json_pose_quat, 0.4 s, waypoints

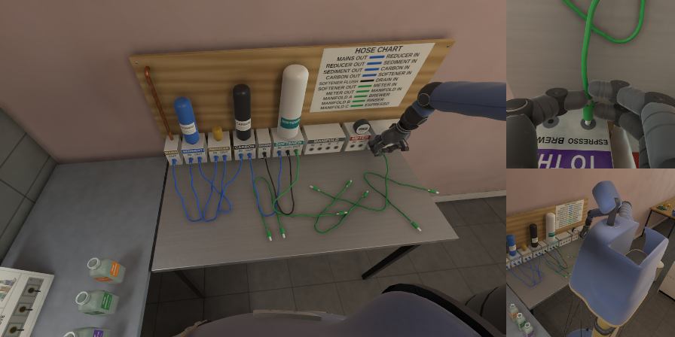R 768 -724 89, 20 -1 -98, 7 100 0, 2, tips 0 -15 159, 15 5 161, -15 13 161. Base. Head -9 51. Camera 132 -23 890, 62 -9 -78, -16 -99 -1
{"arm": {"position": [0.768, -0.724, 0.089], "rotation": [0.099, 0.034, 0.995, -0.001], "gripper": 0.002, "thumb": [0.000, -0.015, 0.159], "index": [0.015, 0.005, 0.161], "middle": [-0.015, 0.013, 0.161]}, "base": [0.000, 0.000, 0.000], "head": [-0.157, 0.891]}

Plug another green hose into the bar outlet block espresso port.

{"arm": {"position": [0.775, -0.724, 0.090], "rotation": [0.099, 0.033, 0.995, -0.001], "gripper": 0.000, "thumb": [0.000, -0.004, 0.153], "index": [0.015, -0.003, 0.156], "middle": [-0.015, 0.004, 0.156]}, "head": [-0.143, 0.895]}
